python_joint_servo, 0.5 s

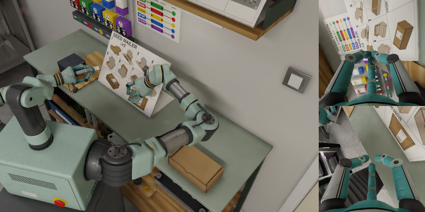R joints 74 44 -66 102 -106 80 -49, 529 -98 163, 12 63 -77, -15 -75 -64, 16, tips 0 -16 147, 14 8 147, -13 8 146. L joints 57 51 -70 97 -13 5 95, 643 147 176, 68 -73 -7, -25 -14 -96, 0, tips 0 6 146, 6 -5 145, -4 -4 145. Torso joints 329. Base. Camera -386 -446 1106, 67 16 -72, 23 -97 0
right.servo_j([1.283, 0.764, -1.156, 1.777, -1.843, 1.400, -0.852])
right.gripper.move(0.016)
right.move_thumb(0.000, -0.016, 0.147)
right.move_index(0.014, 0.008, 0.147)
right.move_middle(-0.013, 0.008, 0.146)
left.servo_j([0.997, 0.897, -1.226, 1.686, -0.225, 0.092, 1.665])
left.gripper.move(0.000)
left.move_thumb(0.000, 0.006, 0.146)
left.move_index(0.006, -0.005, 0.145)
left.move_middle(-0.004, -0.004, 0.145)
torso.move(0.329)
base.move(0.000, 0.000, 0.000)

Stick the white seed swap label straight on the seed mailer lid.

right.move_thumb(0.000, -0.016, 0.146)
right.move_index(0.013, 0.008, 0.147)
right.move_middle(-0.014, 0.008, 0.146)
left.servo_j([1.221, 0.840, -1.514, 1.768, -0.278, 0.272, 1.900])
left.gripper.move(0.022)
left.move_thumb(0.000, -0.015, 0.132)
left.move_index(-0.017, 0.010, 0.126)
left.move_middle(0.019, 0.011, 0.125)
